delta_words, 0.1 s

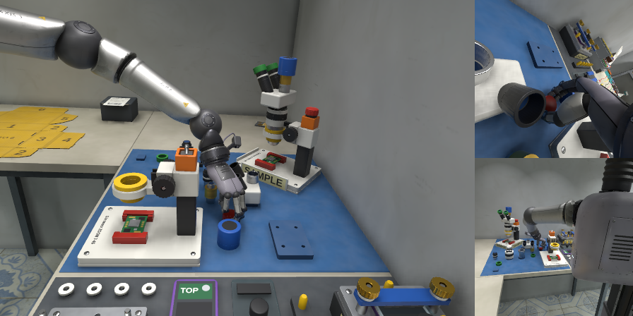R 11 394 568, 0 100 0, 56 0 -83, 27, tips 13 20 104, 20 60 105, 5 60 105, -8 34 51. Base. Camera 413, 3 42 91, 100 -7 0

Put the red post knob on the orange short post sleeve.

R right 1 up 22 near 3 ccw 1 close 15t501514496i499494498m500492497r500500498 B500500500
